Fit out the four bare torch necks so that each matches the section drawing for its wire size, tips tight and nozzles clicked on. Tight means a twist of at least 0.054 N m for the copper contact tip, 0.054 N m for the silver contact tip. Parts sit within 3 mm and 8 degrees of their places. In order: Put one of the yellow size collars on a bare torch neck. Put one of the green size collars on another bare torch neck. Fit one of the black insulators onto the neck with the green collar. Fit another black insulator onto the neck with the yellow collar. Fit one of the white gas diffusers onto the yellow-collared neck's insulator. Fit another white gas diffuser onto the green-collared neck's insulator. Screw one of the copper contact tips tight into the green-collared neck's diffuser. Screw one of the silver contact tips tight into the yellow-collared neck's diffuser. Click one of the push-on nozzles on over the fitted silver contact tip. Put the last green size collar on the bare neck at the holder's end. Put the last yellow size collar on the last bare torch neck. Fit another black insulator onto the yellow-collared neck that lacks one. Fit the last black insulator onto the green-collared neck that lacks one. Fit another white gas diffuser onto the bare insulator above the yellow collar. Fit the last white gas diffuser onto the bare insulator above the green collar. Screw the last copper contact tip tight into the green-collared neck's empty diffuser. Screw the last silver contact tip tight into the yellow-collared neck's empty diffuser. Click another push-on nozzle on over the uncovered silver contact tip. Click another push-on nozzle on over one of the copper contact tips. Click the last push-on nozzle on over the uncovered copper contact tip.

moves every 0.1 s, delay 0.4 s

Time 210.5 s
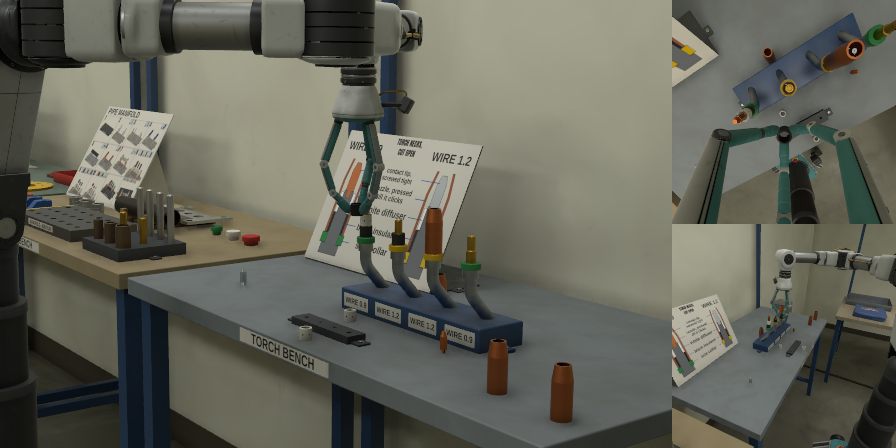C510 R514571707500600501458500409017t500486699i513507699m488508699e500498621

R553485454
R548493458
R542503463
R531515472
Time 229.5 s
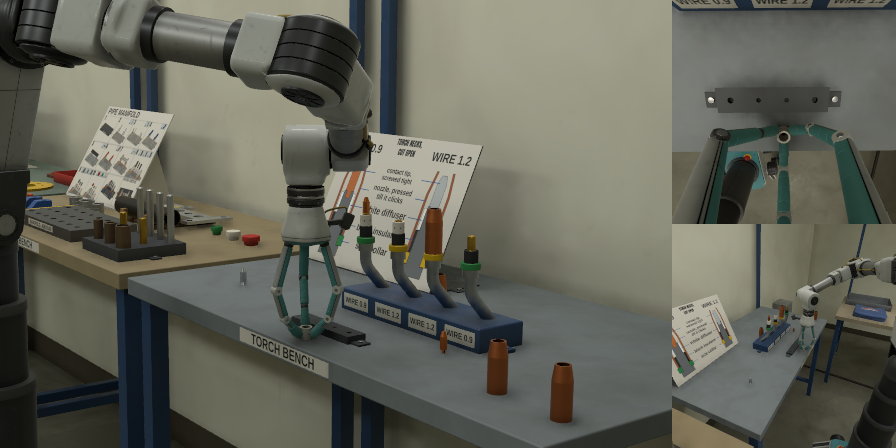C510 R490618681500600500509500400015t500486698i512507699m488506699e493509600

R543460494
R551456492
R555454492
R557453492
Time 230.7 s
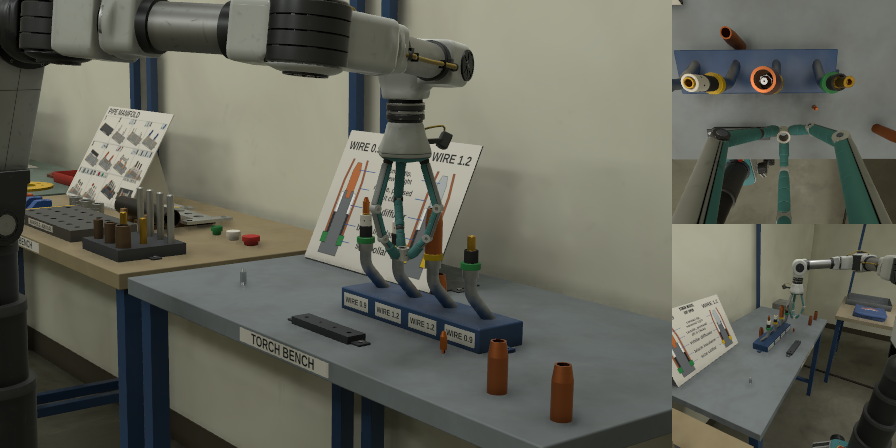C510 R531583675500600500509500400015t500486698i512507699m489507699e491500596

R519494497
R510503499
R503505499
hold
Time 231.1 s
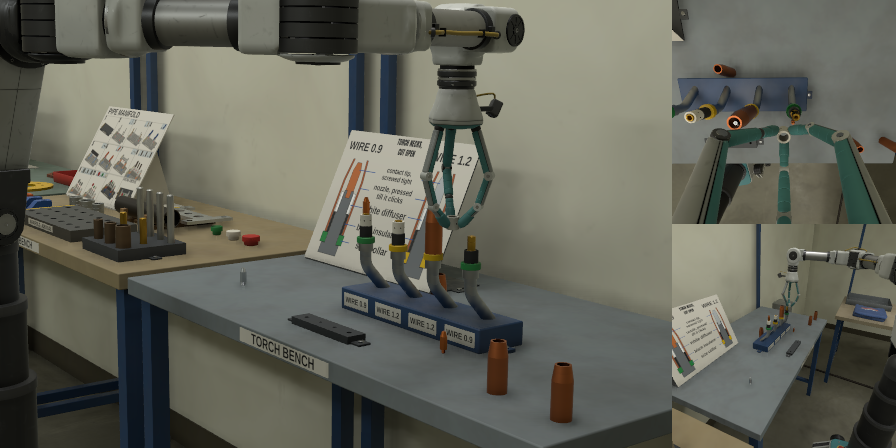C510 R549571673500600500509500400015t500486698i512507699m489507699e494497602

hold
hold
hold
hold
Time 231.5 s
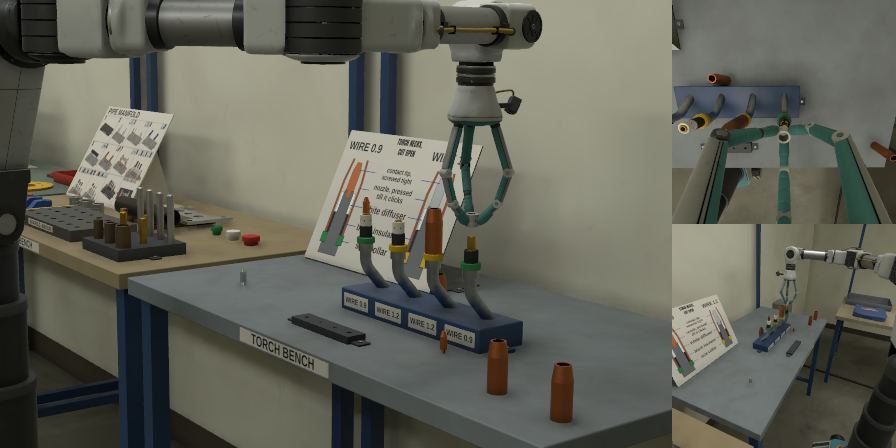C510 R555571672500600500509500400015t500486698i512507699m489507699e495497605

hold
R498500500499500500500
R498502501498500500500
R498504501496500500500
R498505501t500511497
R498505500
R498505500
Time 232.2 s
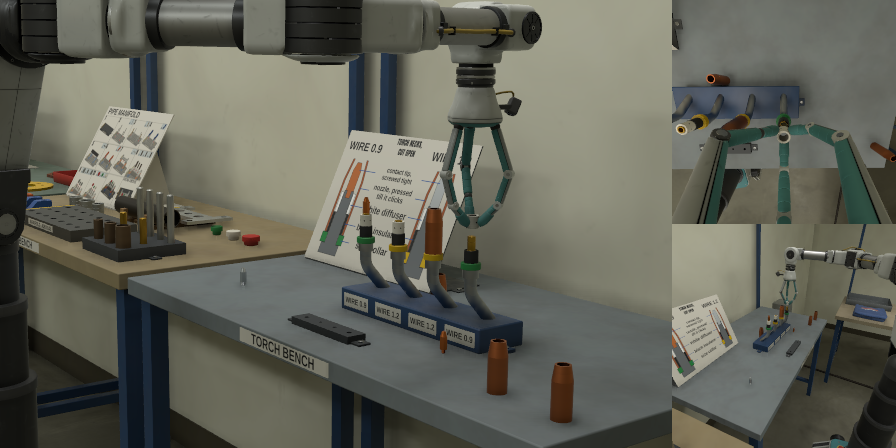C510 R555571672500600500509500400015t500486698i512507699m489507699e495497605

R498505500
R498505500
R498505500
R498505500
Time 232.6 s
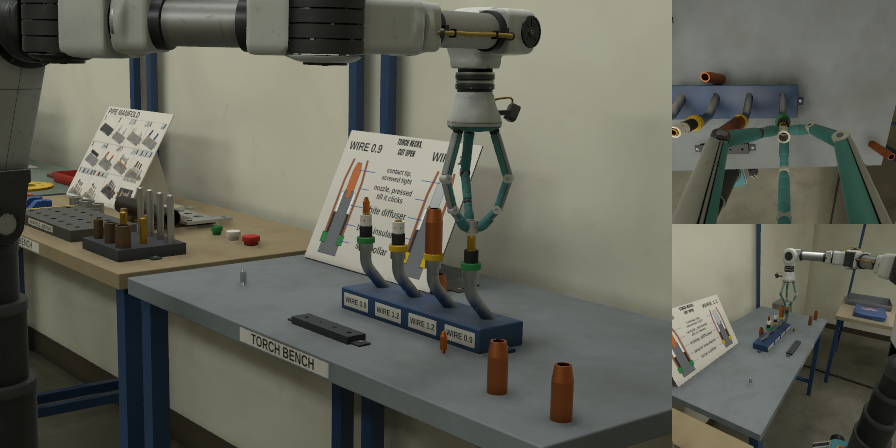C510 R555573672500600496509496400015t500485699i512506699m489507699e496497607

R499506500
R499506500
R498506500
R498505500
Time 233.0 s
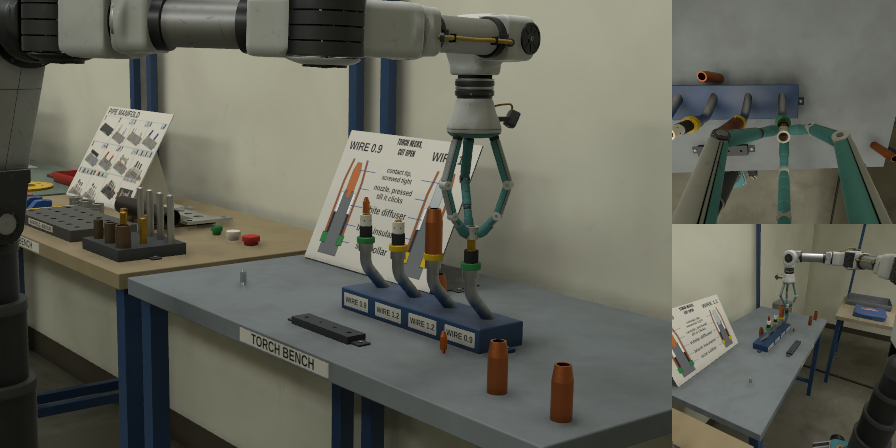C510 R555576672500600496509496400015t500485699i512506699m489507699e496498607

R498503500
R498502500t500508497i488493495m512493495
R498500501t500502499i496498499m504498499
Rt500499500i501500500m500501500
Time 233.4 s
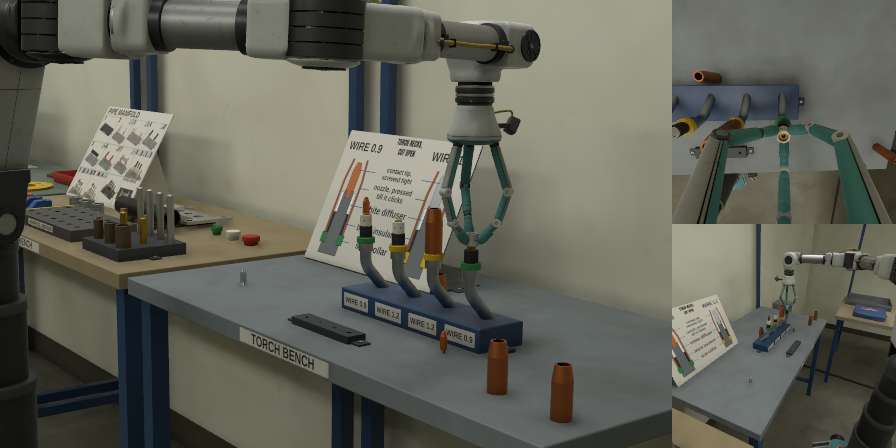C510 R555578672500600496509496400015t500485699i512506699m489507699e496499607

Rt500499500i501500500m499501500
Rt500498500i501501500m499501500
Rt500497500i502501500m498501500
Rt500497500i503502499m497501499
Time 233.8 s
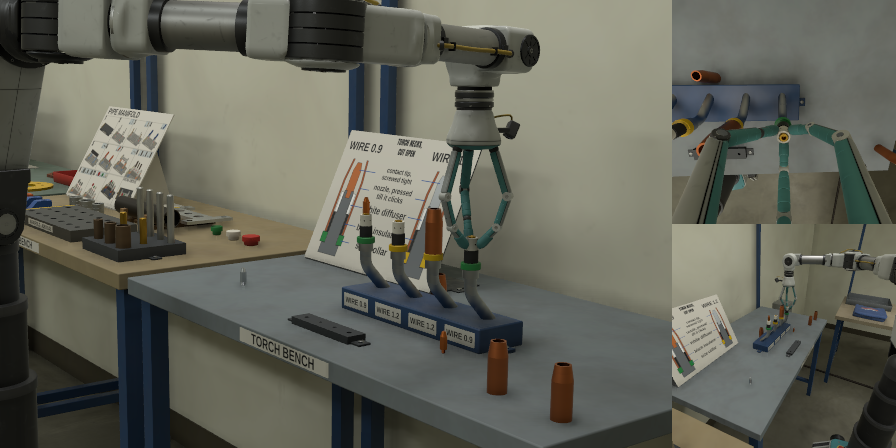C510 R555580672500600496509496400016t500485699i512507699m488507699e496499607

Rt500499500
Rt500499500i502501500m497502500
Rt500499501
Ri501501501
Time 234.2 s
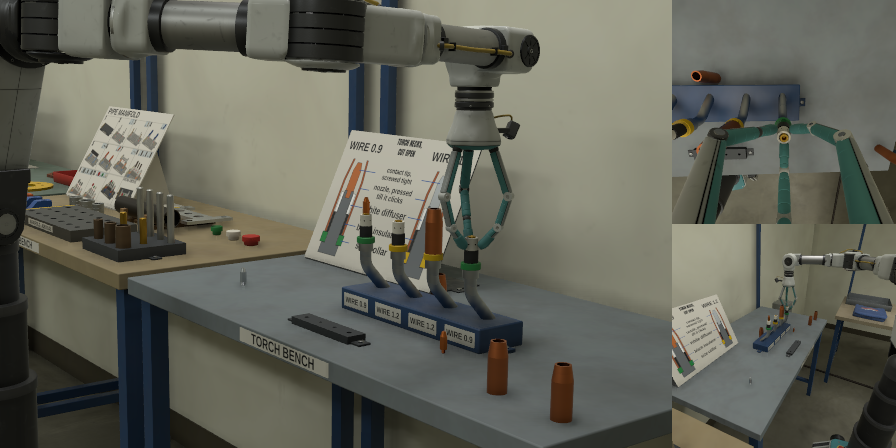C510 R555580672500600496509496400022t500482699i515508700m486508700e496499607

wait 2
R499491500
R498483499500501500500
R494475496500505500500
R489474492500512500500t500503500i497498500m502499500
R484481487500528499500t500504499i495497499m504497499
